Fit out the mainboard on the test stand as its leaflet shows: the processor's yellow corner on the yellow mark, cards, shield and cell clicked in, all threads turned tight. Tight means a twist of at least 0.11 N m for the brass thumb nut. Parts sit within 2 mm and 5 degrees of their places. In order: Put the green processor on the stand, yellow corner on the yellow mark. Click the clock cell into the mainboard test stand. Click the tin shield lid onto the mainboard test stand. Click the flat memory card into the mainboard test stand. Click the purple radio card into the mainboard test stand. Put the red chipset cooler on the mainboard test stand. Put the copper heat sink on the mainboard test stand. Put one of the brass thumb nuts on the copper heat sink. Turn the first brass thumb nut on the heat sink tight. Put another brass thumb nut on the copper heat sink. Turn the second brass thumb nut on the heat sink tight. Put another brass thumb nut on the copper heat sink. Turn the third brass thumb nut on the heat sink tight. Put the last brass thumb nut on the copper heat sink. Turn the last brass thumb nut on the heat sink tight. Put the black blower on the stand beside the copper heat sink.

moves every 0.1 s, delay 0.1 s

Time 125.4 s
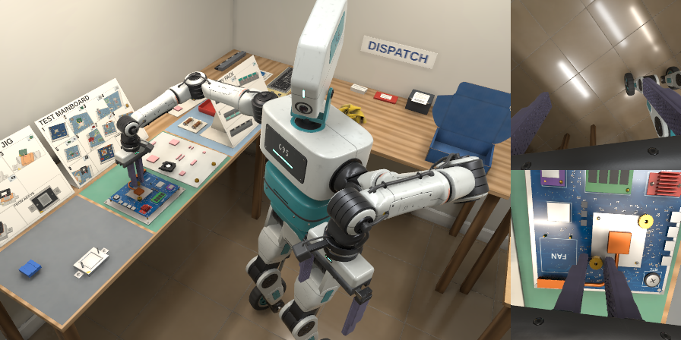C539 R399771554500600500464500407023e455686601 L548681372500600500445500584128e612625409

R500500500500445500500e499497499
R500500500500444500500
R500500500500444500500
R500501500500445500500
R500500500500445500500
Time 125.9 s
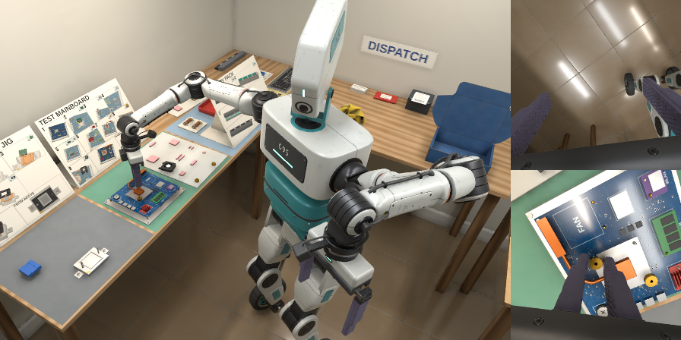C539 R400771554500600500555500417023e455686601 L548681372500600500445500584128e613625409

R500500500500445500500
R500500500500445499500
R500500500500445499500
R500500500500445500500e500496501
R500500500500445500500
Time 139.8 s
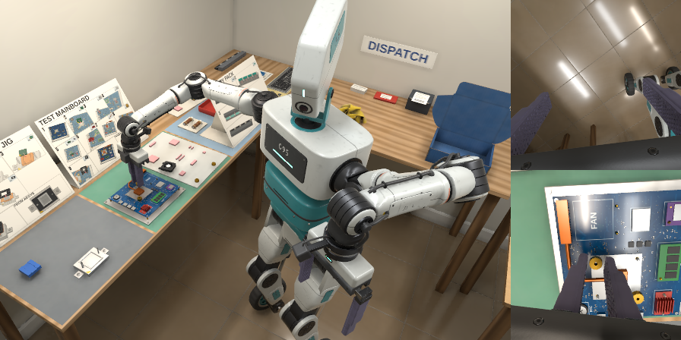C539 R399771554500600500589500454024e455686601 L548681372500600500445500584128e613625409

R500500500500445500500e499498499
R500500500500445500500
R500500500500444500500
R500500500500444499500
R500500500500445499500
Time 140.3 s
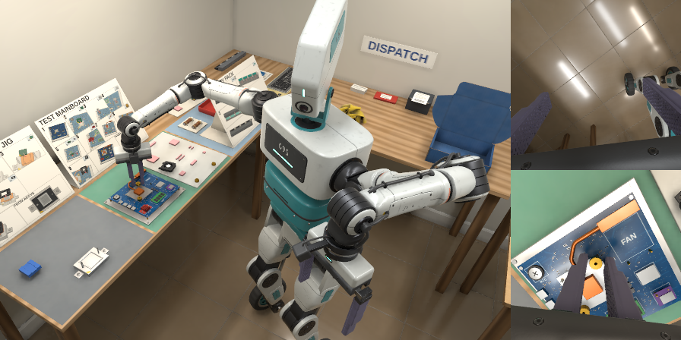C539 R400771554500600500583500555024e455686601 L548681372500600500445500584128e613625409

R500500500500445500500
R500500500500445500500e499498499
R500500500500445500500
R501500500500449500500
R500500500500468500500
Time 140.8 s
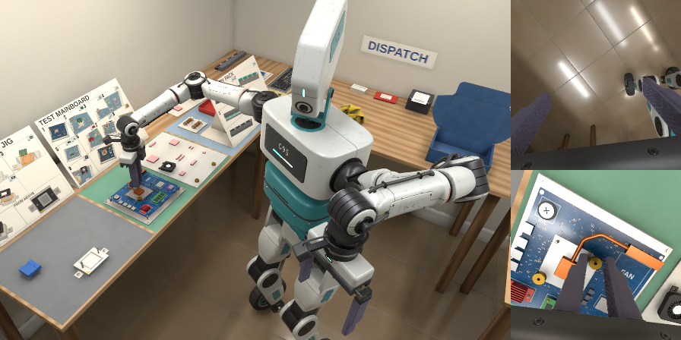C539 R400771554500600500494500600024e455686601 L548681372500600500445500584128e613625409

hold
hold
hold
R500500500500500500477
hold
hold
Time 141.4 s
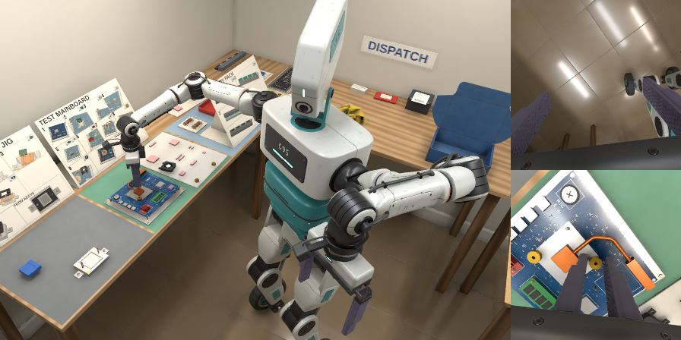C539 R400771554500600500476500597024e455686601 L548681372500600500445500584128e613625409

hold
hold
hold
R500500500500513500500
R500500500500535500500
R500500500500550500500
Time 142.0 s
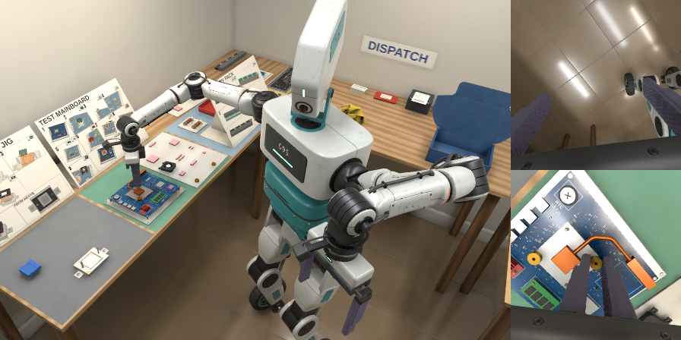C539 R400771554500600500491500600017e455686601 L548681372500600500445500584128e613625409

R500500500500554500500e500496501
R500500500501555500500
R500500500501556500500
R500500500500555500500
R500500500500555500500
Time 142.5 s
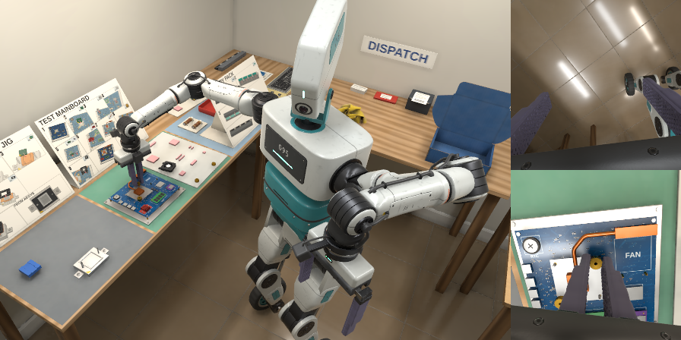C539 R400771554500600500575500566017e455685601 L548681371500600500445500584128e612626409

R500500500500555501500
R500500500500555501500
R500500500500555500500
R500500500500556500500
R500500500500556500500e500497500
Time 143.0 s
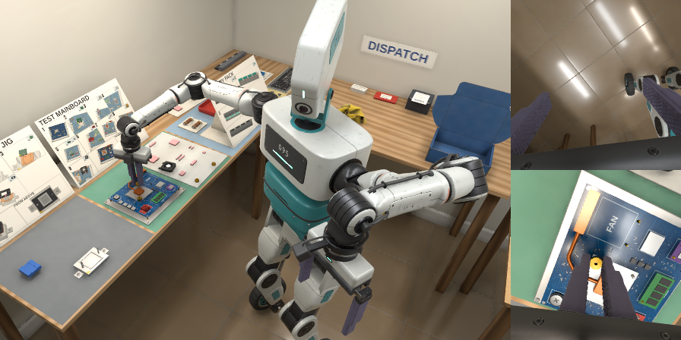C539 R399771554500600500591500458017e455686601 L548681372500600500445500584128e612625409

R500500500500555500500
R500500500500555500500
R500501500500555500500
R500501500500555501500
R500500500500555500500
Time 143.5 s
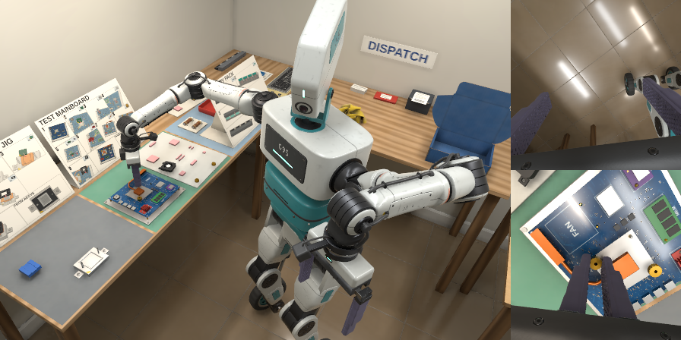C539 R400771554500600500508500400016e455686601 L549681372500600500445500584128e612625409

R500500500500555500500
R500501500501556500500
R500501500501556500500e499496499
R500501500500555500500
R500501500500555500500
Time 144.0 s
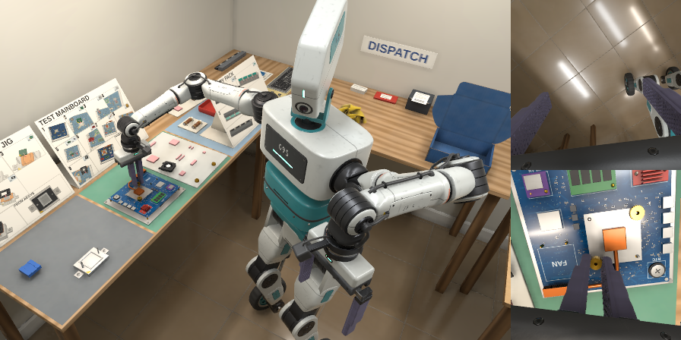C539 R400771554500600500417500445016e455686601 L549681371500600500445500584128e612626409

R500501501500555500500
R500501501500555500500
R500501501500555500500
R500501501500543500510
R500501500500520500507
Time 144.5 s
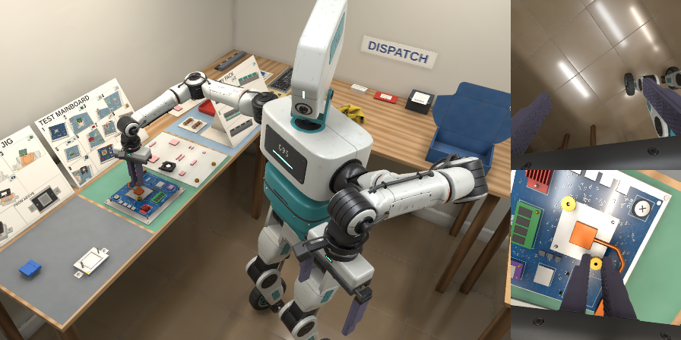C539 R399771554500600500410500543016e455686601 L549681371500600500445500584128e612626409

hold
R500500500
R500499500500487500500
R500499500500465500500
R500500500500449500500
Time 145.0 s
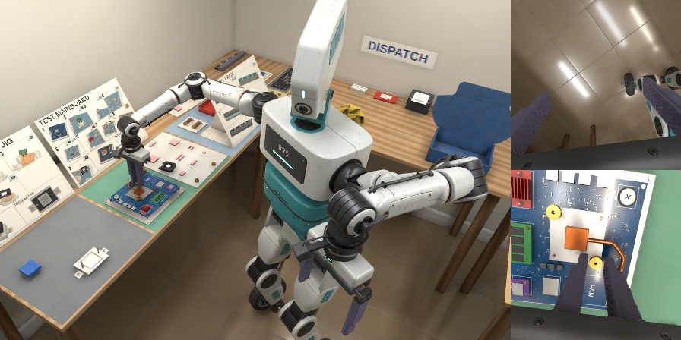C539 R400772554500600500407500538023e455686602 L548681372500600500445500584128e612626409

R500500500500445500500e499497499
R500499500500444500500
R500499499500444500500
R500500500500444500500
R500500500500444500500
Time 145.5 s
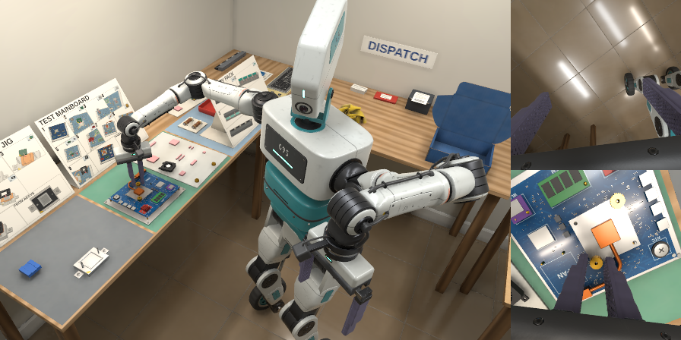C539 R400771554500600500422500438023e455686601 L548681372500600500445500584128e612625409

R500500500500444500500
R500500500500444500500
R500500500500444500500
R500500500500444500500e499497499
R500500500500444500500
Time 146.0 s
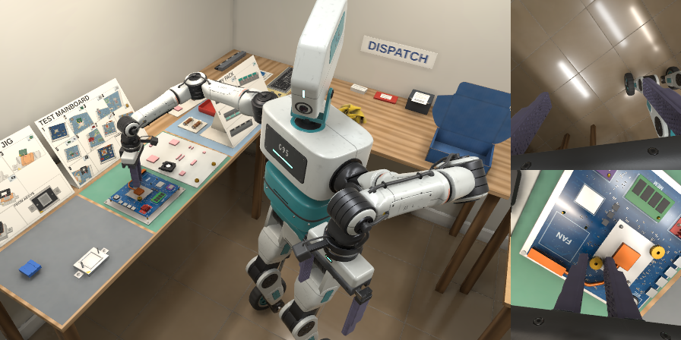C539 R400771554500600500517500401023e455686601 L548681372500600500445500584128e612625409

R500500500500445500500
R500501500500445500500
R500500500500444499500
R500500500500444499500
R500500499499444500500
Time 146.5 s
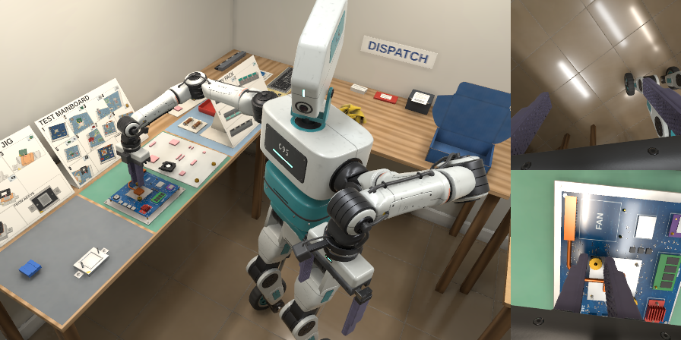C539 R400771554500600500595500467023e455686601 L548681372500600500445500584128e613625409

R500500500500444500500
R500500500500444500500e499498499
R500500500500444500500
R500500500500444500500
R500500500500457500500
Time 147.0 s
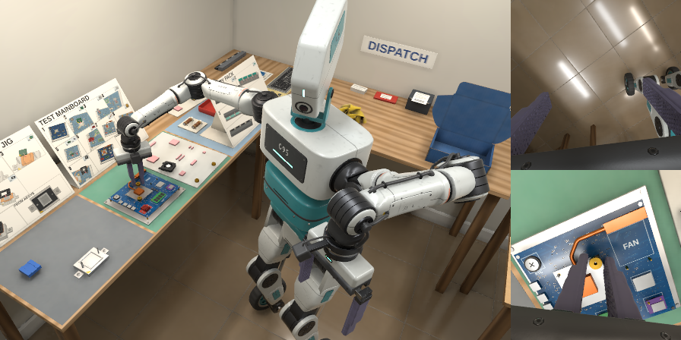C539 R400771554500600500574500568023e455686601 L548681372500600500445500584128e613625409

R500500500500480500500
hold
hold
R500500500500500500477
hold
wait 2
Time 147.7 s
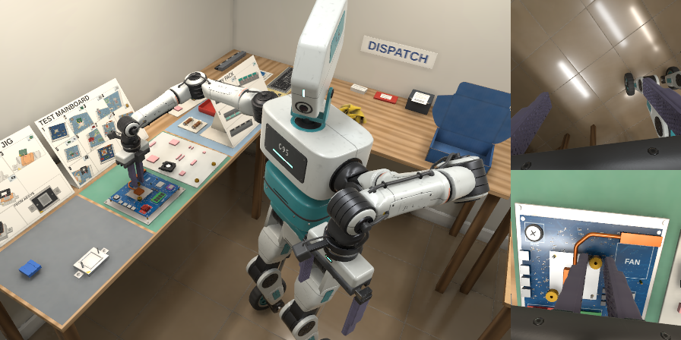C539 R400771554500600500551500586023e455686601 L548681372500600500445500584128e613625409

hold
hold
R500500500500504500500
R500500500500523500500
R500500500500544500500
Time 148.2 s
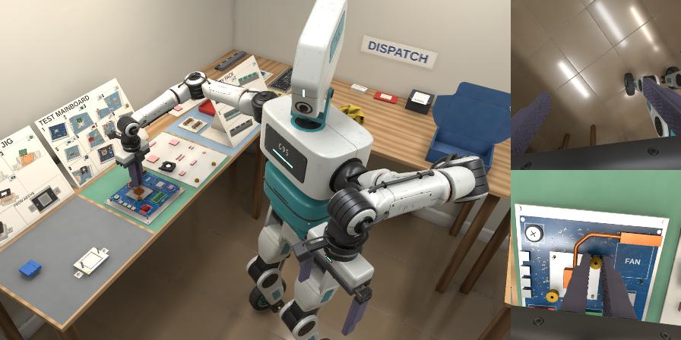C539 R400771554500600500558500582016e455686601 L548681372500600500445500584128e613625409

R500500500500553500500e499498499
R500500500500554500500
R500500501500554500500
R500500501500555500500
R500500501500555500500
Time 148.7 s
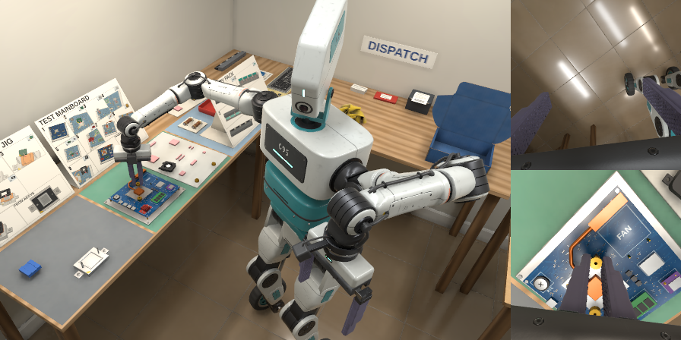C539 R399771554500600500600500495016e455686601 L548681372500600500445500584128e613625409

R500500501500555500500
R500500501500555500500e499496500
R500500500500554500500
R500500500501554500500
R500500500501555500500
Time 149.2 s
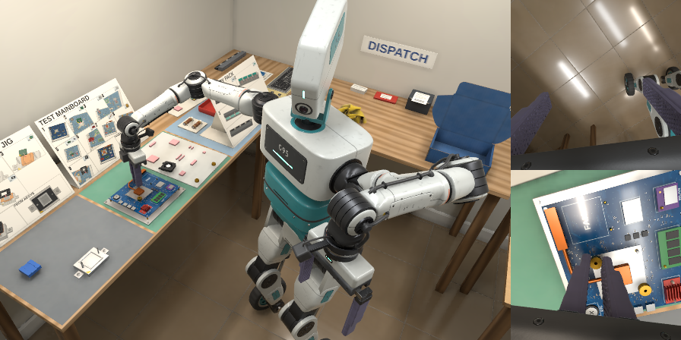C539 R399771554500600500546500411016e455686601 L548681371500600500445500584128e612626409

R500500500500555500500
R500500500500555500500
R500500500500555500500
R500501500500555500500
R500501500500555500500
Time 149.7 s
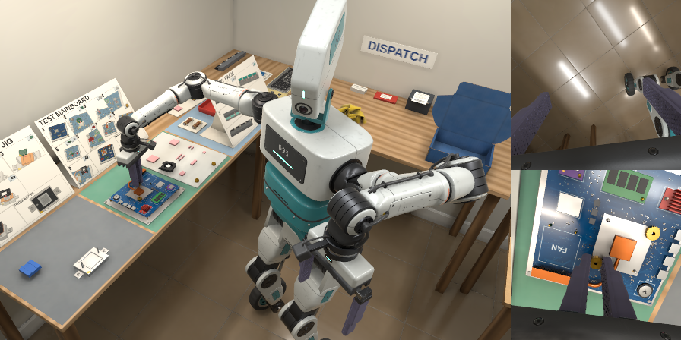C539 R399771554500600500446500416016e455686601 L548681372500600500445500584128e612626409

R500501500500555500500
R500501500500555500500e499497499
R500500500500551500500
R500500500500532500500
hold
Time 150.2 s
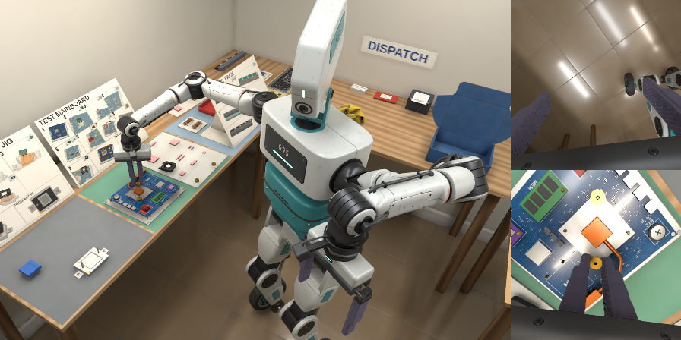C539 R399772554500600500400500497016e455686601 L548681372500600500445500584128e612625409

hold
hold
R500500500500510500500
R500500500500518500500
R500500500500514500500
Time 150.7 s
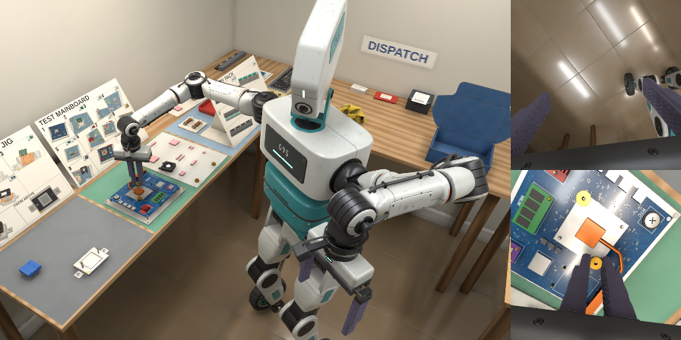C539 R399772554500600500401500510016e455686601 L548681372500600500445500584128e612625409

hold
hold
R500500500500500500510
R500500500500500500508
hold
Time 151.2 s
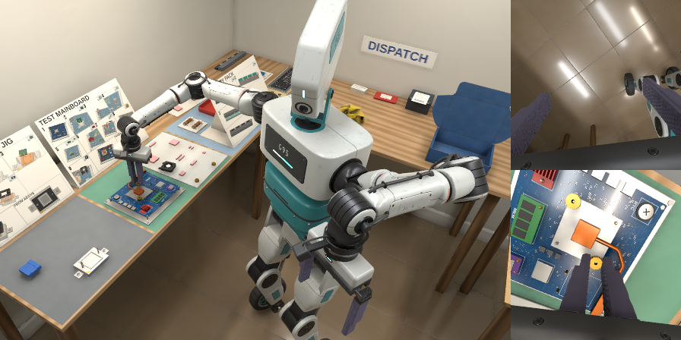C539 R399772554500600500402500518017e455686601 L548681372500600500445500584128e612625409

hold
hold
hold
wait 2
R501494501500499500500
R505488503500496500506
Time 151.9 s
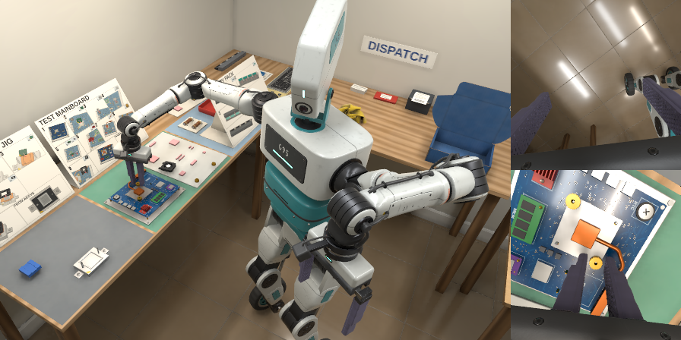C539 R400771554500600500402500518024e455686602 L548681372500600500445500584128e612625409

R516488511500485500500
R528491520500473500500
R536495526500466500500
R540499528500463499500
R540500528500462499500
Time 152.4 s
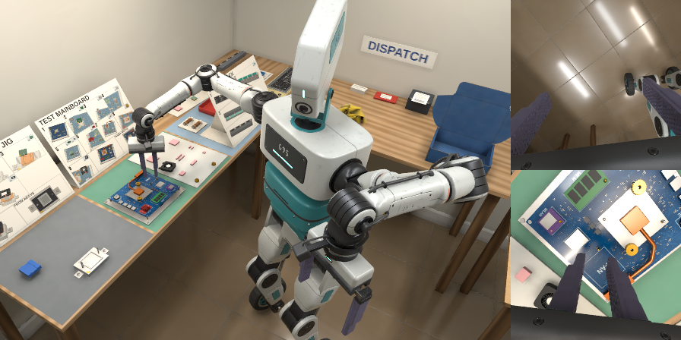C539 R413767563499600500403499475030e464683613 L548681372500600500445500584128e612625409

R541500529500461499500
R541500529500461499500
R541500529500462499500
R540501529500462499500e541491522
R540501528500461499500e543491519
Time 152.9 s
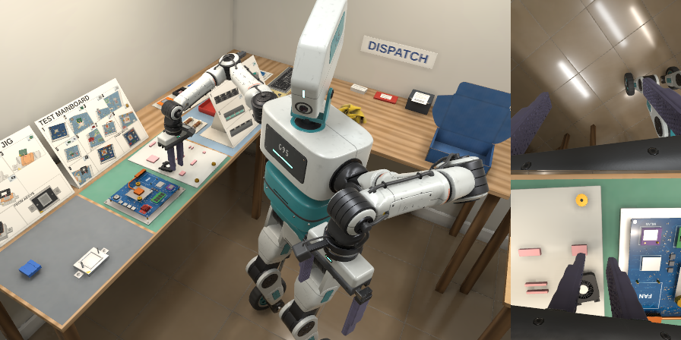C539 R439767579499600500452500412030e490677630 L548681372500600500445500584128e612625409

R540500528500461499500e545488516
R541500529500461499500e548485513
R541500529500462500500e551484509
R540501528500463500500e549484504
R535508524500466499500e539487501
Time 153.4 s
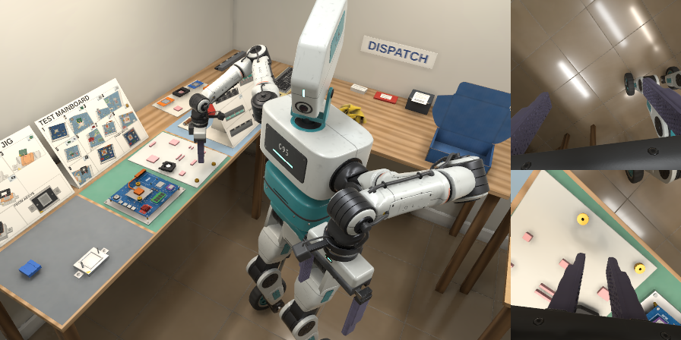C539 R462767594499600500523500403030e518669635 L549681372500600500445500584128e613625409

R528515519500473499500
R515516511500485500500
R505513504501495500500
R500507501
R500502500500500499500
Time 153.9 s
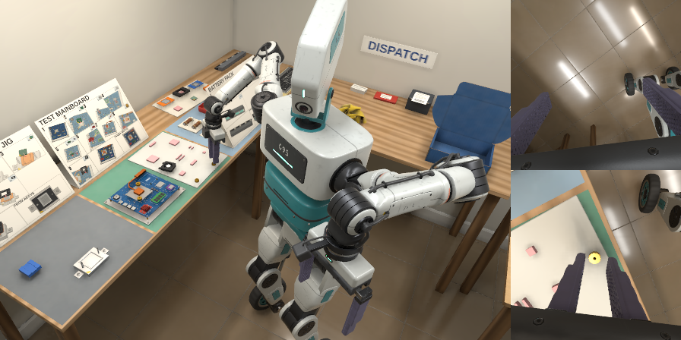C539 R470773599500600500548501412030e523666634 L548681372500600500445500584128e612625409

R500500500
hold
R500501500
R499506501
R499511501
R499511501
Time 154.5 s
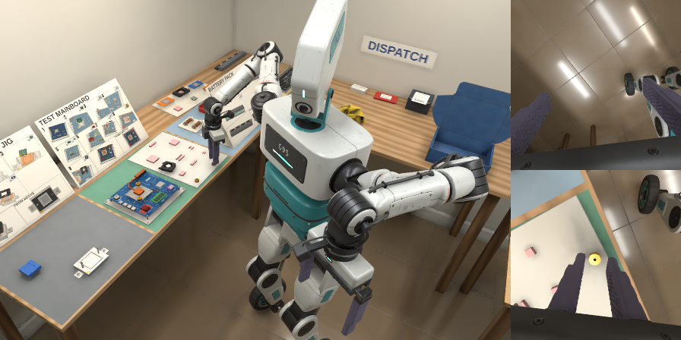C539 R470775599500600500548500412030e521667635 L549681372500600500445500584128e612625409

R499509500
R500505500
hold
hold
R500500500500500500470
hold
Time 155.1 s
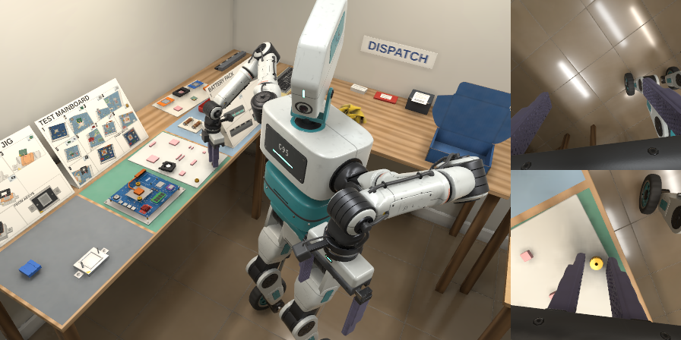C539 R469779600500600500548500412030e520668635 L548681372500600500445500584128e612625409

hold
hold
hold
hold
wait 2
R500489500
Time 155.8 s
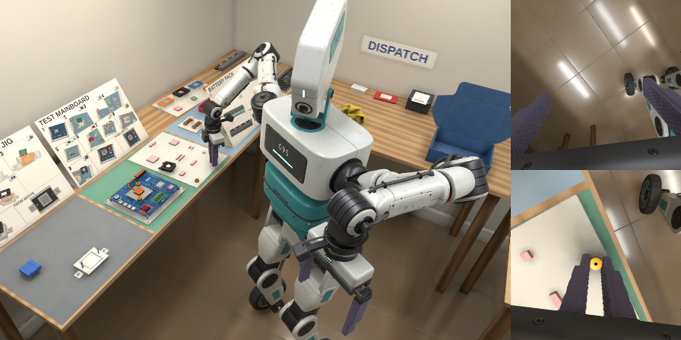C539 R469779600500600500548500412016e520668635 L548681372500600500445500584128e612625409

R499478499500498500500e514496500
R493471493500490500500e508497500
R483471486500481500500e492499500
R474482479500471500500e472504499
R467494473500463500500e457510498
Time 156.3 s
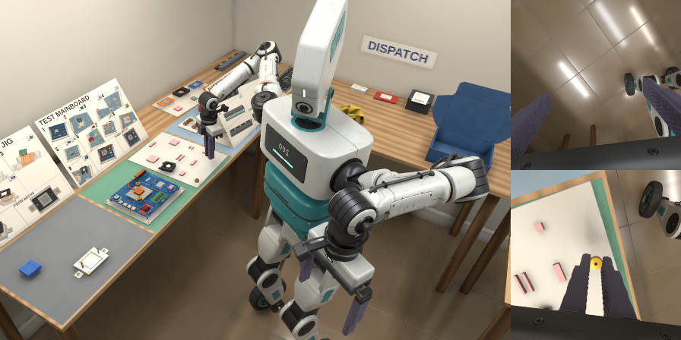C539 R464766596500600500565500424016e522666634 L549681372500600500445500584128e613625409

R465500470500460500500e451513495
R465501470500460501500e454514492
R465500471500459501500
R465499471500459501500
R465500471500460500500
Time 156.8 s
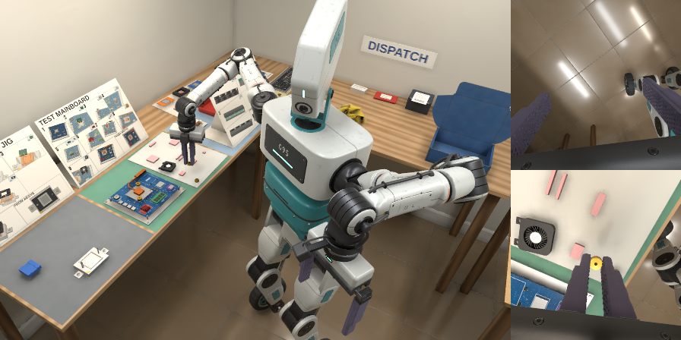C539 R442765579500600500600500499016e492674630 L548681372500600500445500584128e612625409

R465501471500460500500
R465500471500460501500
R465500471500459501500
R465500471500459501500
R465500471500460501500
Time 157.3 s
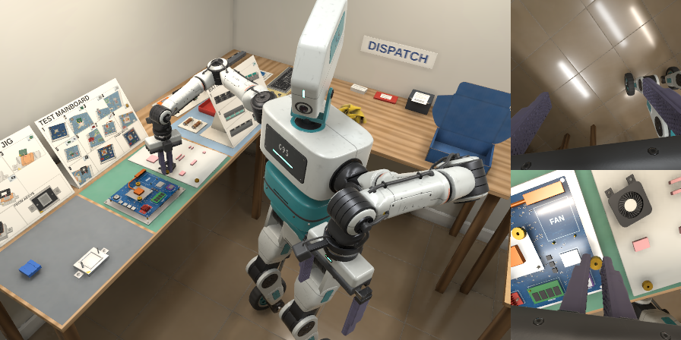C539 R422766563500600500572500569016e471682618 L548681372500600500445500584128e612625409

R465499471500460501500e471508471
R465500471500459501500
R465500471500459501500
R465500471500460501500
R465500472500460502500
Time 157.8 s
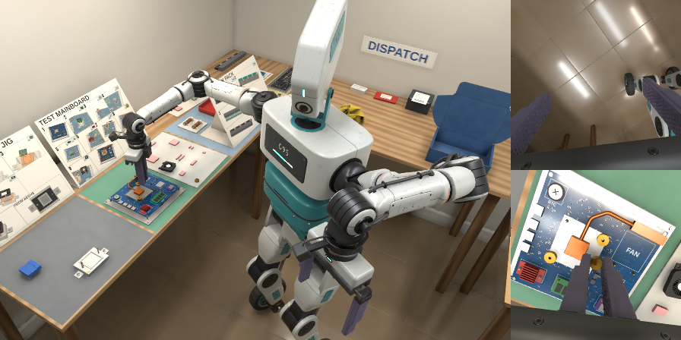C539 R402766548500600500503500600016e455687600 L548681372500600500445500584128e613625409

R468503473500462502500
R479508483500476501500
R491511494500491501500
R498508500500498501500
R500503501
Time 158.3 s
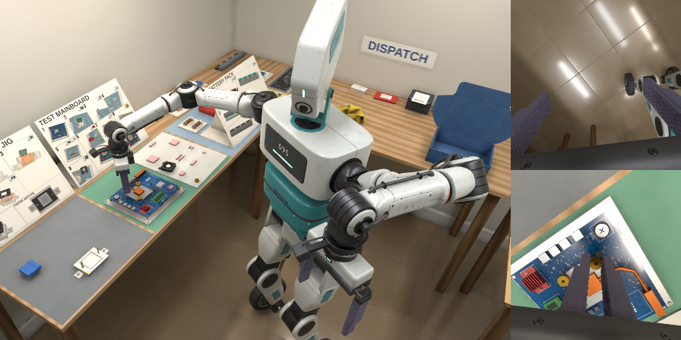C539 R392769541499600500466500594016e449690589 L548681372500600500445500584128e613625409

hold
hold
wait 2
R501502500
R501503500
R500503500
